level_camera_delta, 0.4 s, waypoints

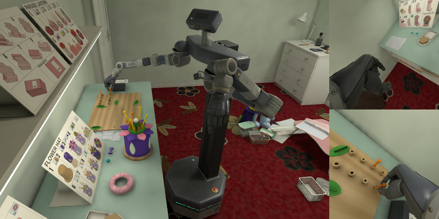R -472 842 1689, 0 100 0, -100 0 -9, 1, tips 15 34 125, 16 57 127, 7 43 74, -10 40 66, -22 39 60. L 185 511 698, 0 100 0, 31 0 95, 26, tips 15 -18 125, 15 -75 126, 6 -44 74, -10 -40 66, -22 -39 60. Base. Camera 1730, 0 53 85, 100 0 0

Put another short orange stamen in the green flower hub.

R500490500500500500499t500507498i501489497m500500498r500500498l501500498 L500500500500500500501t500500500i500500500m500500499r500500500l500500500
